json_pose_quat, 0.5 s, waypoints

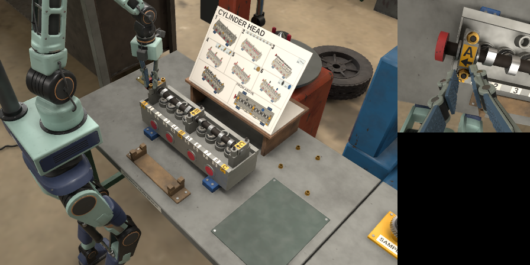R 383 16 215, 0 0 -100, 51 -86 0, 21. Base. Camera -246 -980 1120, 46 53 -71, 75 -66 0
{"arm": {"position": [0.383, 0.016, 0.215], "rotation": [0.001, 0.965, 0.262, -0.001], "gripper": 0.021}, "base": [0.000, 0.000, 0.000]}

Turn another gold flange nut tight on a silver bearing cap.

{"arm": {"rotation": [0.002, 0.686, 0.728, 0.000]}}
